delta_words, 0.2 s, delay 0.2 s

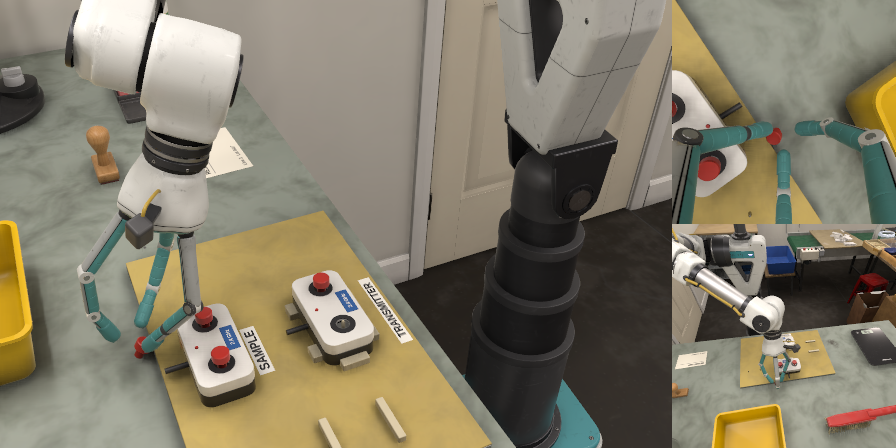R -214 548 540, -31 94 -13, -78 -17 61, 28, tips 0 -21 199, 18 10 200, -18 10 199. Camera 587, -1 61 79, 100 1 0

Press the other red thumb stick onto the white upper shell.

R left 2 down 13 near 1 tipaway 0 open 1t500500500i500501500m500500500
